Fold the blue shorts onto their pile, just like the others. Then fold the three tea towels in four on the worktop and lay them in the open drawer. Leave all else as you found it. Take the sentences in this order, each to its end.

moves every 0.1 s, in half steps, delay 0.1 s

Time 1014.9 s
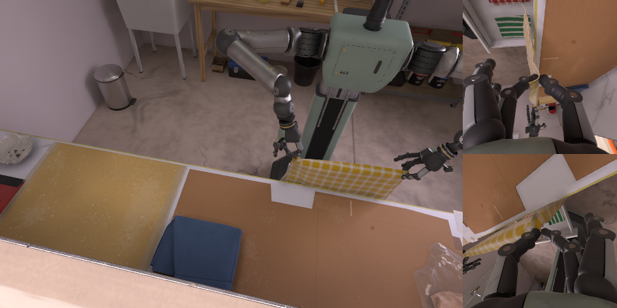C553 R567737428529593476425538555000t500492646i523578645m500509648r477578645e499654501 L673737404447585494478480405000t500507645i523422645m500491648r477423645e770665455

hold
Li500500501
R499500498 L499500498
R495508483 L495506483
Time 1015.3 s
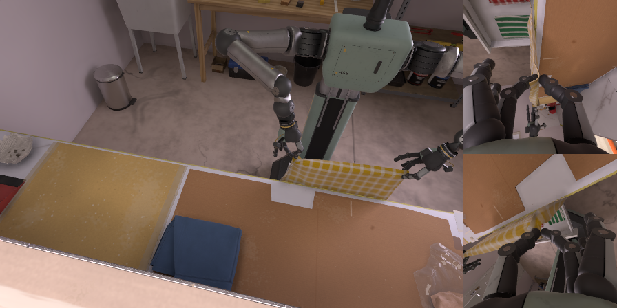C553 R567737428529593476425538555000t500492646i523578645m500509648r477578645e499654501 L673737404447585494478480405000t500507645i523421645m500491648r477423645e770665455

R492516467 L492514467i500501500e481492470
R490518457 L491518455
R488516453 L490516451
R488514451e517496464 L488514453
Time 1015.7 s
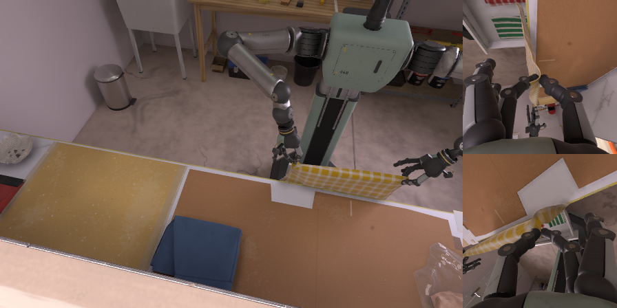C553 R566739422529593476425538555000t500492646i523578645m500509648r477578645e500654496 L672739397447585494478480405000t500507645i523423645m500491648r477423645e767664450

R488512453 L490512453
R489508455 L491508455
R489508455 L489506455e469490465
R487508456498500501500 L489508455498498499500
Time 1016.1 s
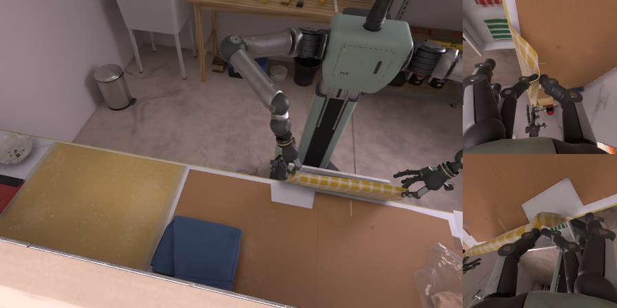C553 R563743409529593476425538555000t500492646i523578645m500509648r477578645e505654487 L669743385447585494478480405000t500507645i523422645m500491648r477423645e759664441

R487510456497502503500 L491508455495498497500
R489508455497502503500 L491506455
R489504455494502502500 L491504455496500499500
R489504455 L489506455
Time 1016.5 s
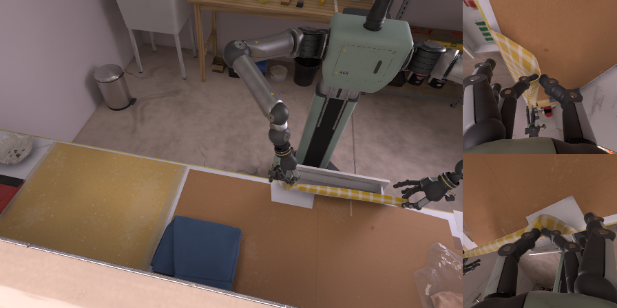C553 R561745400528593475425538555000t500492646i523578645m500509648r477578645e507654482 L667744376448585492479478405000t500507645i523422645m500491648r477423645e754663436

R489504455497502503500 L489504455496498499500
R489504455497502503500 L491502455
R489504455496502501500 L491504455496500499500
R489502455494502502500 L489502455495500497500
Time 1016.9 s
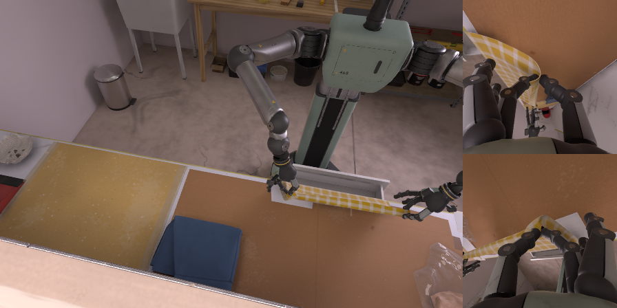C553 R559746389527592472425538554000t500492646i523578645m500509648r477578645e511656476 L665746365448585490479476405000t500507645i523422645m500491648r477423645e748664431

R487502456495502504500 L489500455495498497500
R487502456493502504500 L491500455492498500500
R490502457490502503500 L491502455490500501500
R490500457490504503500t500517492m500477488 L492502459490500501500t500487494m500523488
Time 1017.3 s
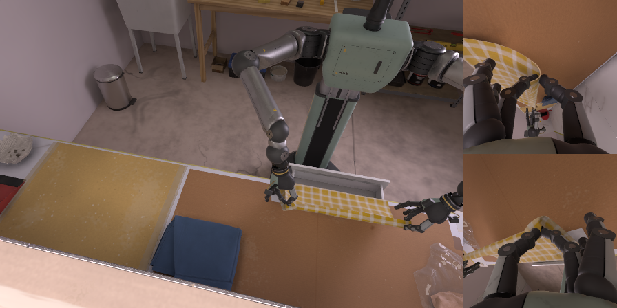C553 R556747379525592468425539554000t500492646i523578645m500509648r477578645e515657470 L662747354449585486479472406000t500507645i523422645m500491648r477423645e741665426

R490500457492504502500t500519491m500473486 L490500459490498501500t500488494m500522489
R491500461492504502500t500515493m500478490 L493500460490498501500t500487494m500523488
R490500465492502502500 L491500463490498501500t500488494m500522489
R490500467493502504500 L493500469490498501500
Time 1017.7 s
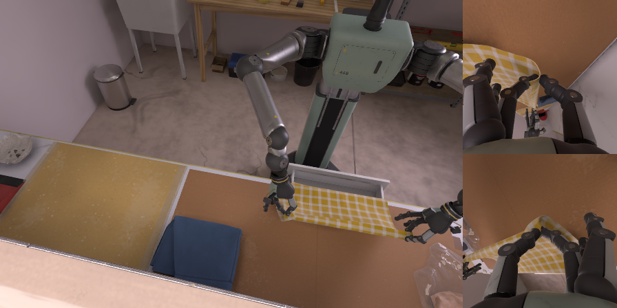C553 R554748368522590462426541553000t500492646i523578645m500509648r477578645e520659466 L660748343448583479480465409000t500507645i523422645m500491648r477423645e735666422

R493500469493502504500 L493498471491500498500e475500485
R492500473492502502500 L496498472494500500500t500486493m500525487e471496486
R493500477494502502500 L495498474494500500500t500488494m500522489e473502487
R494498479494502502500t500517492m500477488 L494498479494498500500t500487494m500523488
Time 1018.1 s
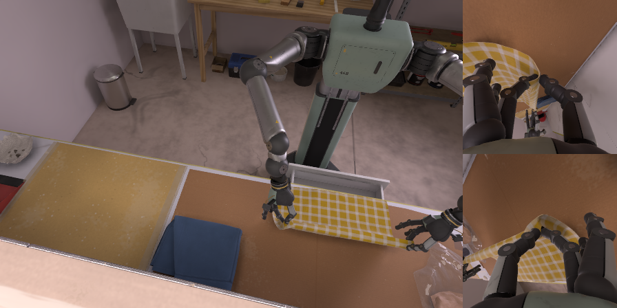C553 R552748361520588458426542552000t500492647i523578645m500509648r477578645e522660463 L658748337448582475480460411000t500507645i523422645m500491648r477423645e731666420

R494498481494502502500t500516492m500478489 L496498480494498500500t500488494m500522489
R495498483496502501500t500517492m500477488 L497498484494500502500
R496498487496502501500t500516492m500478489 L496498487496500501500t500487494m500524488
R497498490 L497498490t500484492m500527485
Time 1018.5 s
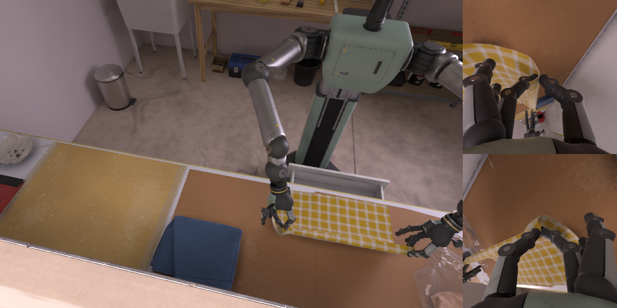C553 R551748356519587454426543551000t500492647i523578645m500509648r477578645e524662461 L657748332448581472480456412000t500507645i523422645m500491648r477423645e728667419

R496498493498502501500t500517492m500477488 L498496492498500499500t500488494i500501500m500522489
Rt500516492m500478489
hold
Li500499500
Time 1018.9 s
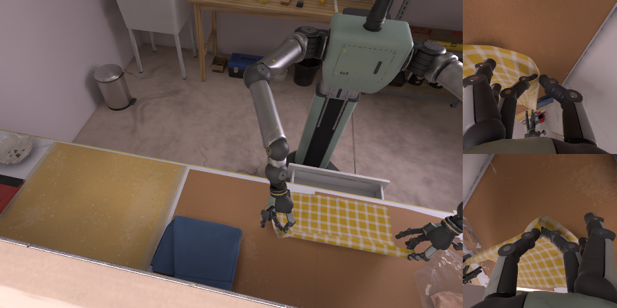C553 R550748354518586453426544552000t500492646i523578645m500509648r477578645e525662460 L656748330449581471480455413000t500507645i523423645m500491648r477423645e727667418

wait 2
R499498502 L501498502
hold
R500496506501500502500 L502496508
R500494513502498501500t500518491m500475487 L502494514t500486493m500525487
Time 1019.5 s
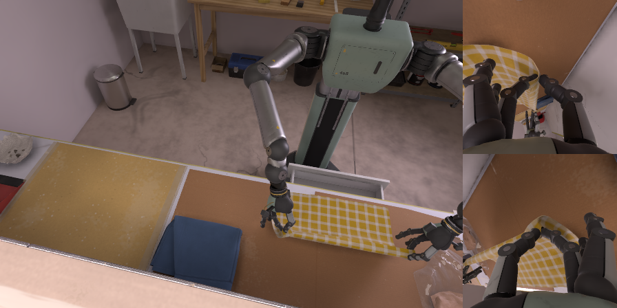C553 R550748354518586453426544552000t500492646i523578645m500509648r477578645e525662460 L656748330449581471480455413000t500507645i523422645m500491648r477423645e726667418

R501490518502498501500t500516492m500478489e502490499 L503490518502500501500t500487494m500524488
R500490523503498503500t500518491m500475487e501484502 L502490522504500501500t500484492m500527485
R499488525505498503500t500520489m500472484 L504490528506500498500t500482491m500530483
R500490529507498502500t500522488m500469482 L504490534508500498500t500483491i500501500m500528484
